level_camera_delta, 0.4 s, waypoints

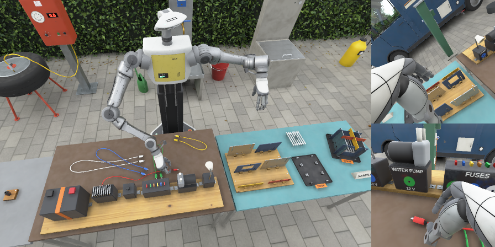R -100 1279 594, 54 84 1, 3 -1 -100, 11, tips 16 31 122, 18 70 124, 7 47 80, -11 43 72. L 440 871 854, 0 100 0, -13 0 99, 104, tips 9 10 133, 25 -112 135, 6 -113 135, -11 -113 131. Base. Camera 2114, 0 79 61, 100 -1 0

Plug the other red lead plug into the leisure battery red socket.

R531529500500501500501t500500500i500500500m500500499r500501500 L500500500 B500500500
